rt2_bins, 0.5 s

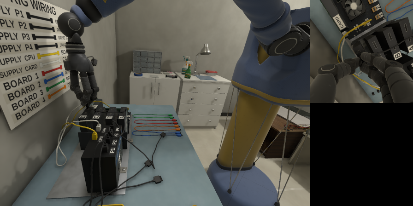R 257 -1130 995, 6 7 -100, 51 86 9, 0, tips 0 -11 176, 15 8 177, -15 7 178. Base. Camera 787 -902 1231, -91 9 -41, 7 100 7

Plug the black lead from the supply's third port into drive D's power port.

0 127 129 124 128 128 128 255 128 128 128 128 128 128 128 128 128 128 128 128
